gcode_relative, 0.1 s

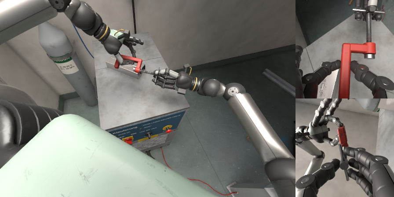R 486 188 194, -22 97 6, 23 11 -97, 13, tips 0 -17 145, 23 8 147, 0 14 147, -23 9 147. L 498 321 225, 40 -45 -80, -92 -20 -34, 11, tips 0 17 144, 23 -80 145, 0 -12 146, -23 -85 142. Camera 118 37 595, 49 27 -83, 48 -88 0

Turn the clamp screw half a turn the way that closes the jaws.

T1 G91 G1 X0.0 Y0.0 Z0.0 A-2.4 B10.2 C0.4 S11.0
T1 M100 (thumb) 0.0 5.4 -1.8
T1 M100 (index) 0.0 -0.4 -1.0
T1 M100 (middle) 0.0 -2.5 -0.2
T2 G91 G1 X0.0 Y0.0 Z0.0 A0.0 B0.0 C0.0 S0.4
